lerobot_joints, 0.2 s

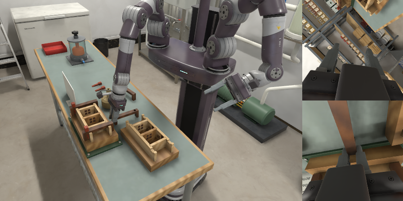R joints -16 32 58 71 -50 10 -100, 466 -105 46, 24 -7 -97, 27 96 0, 19. L joints 65 11 28 121 -111 -67 -115, 338 329 318, 71 -52 -47, 17 78 -61, 62. Torso joints 836. Base. Camera 982 615 782, -60 -55 -58, -69 72 3
{"right_j1.pos": -15.8, "right_j2.pos": 32.4, "right_j3.pos": 57.8, "right_j4.pos": 70.9, "right_j5.pos": -50.3, "right_j6.pos": 10.0, "right_j7.pos": -99.5, "right_grip.pos": 20, "left_j1.pos": 65.2, "left_j2.pos": 10.6, "left_j3.pos": 28.1, "left_j4.pos": 121.2, "left_j5.pos": -110.8, "left_j6.pos": -67.4, "left_j7.pos": -115.1, "left_grip.pos": 66, "t1.pos": 835.9, "forward.pos": 0.0, "left.pos": 0.0, "turn_left.pos": 0.0}

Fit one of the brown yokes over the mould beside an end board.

{"right_j1.pos": -16.1, "right_j2.pos": 28.9, "right_j3.pos": 53.4, "right_j4.pos": 77.8, "right_j5.pos": -46.3, "right_j6.pos": 10.8, "right_j7.pos": -100.7, "right_grip.pos": 0, "left_j1.pos": 65.3, "left_j2.pos": 10.6, "left_j3.pos": 28.1, "left_j4.pos": 121.2, "left_j5.pos": -110.9, "left_j6.pos": -67.4, "left_j7.pos": -115.1, "left_grip.pos": 66, "t1.pos": 836.0, "forward.pos": 0.1, "left.pos": 0.0, "turn_left.pos": 0.0}
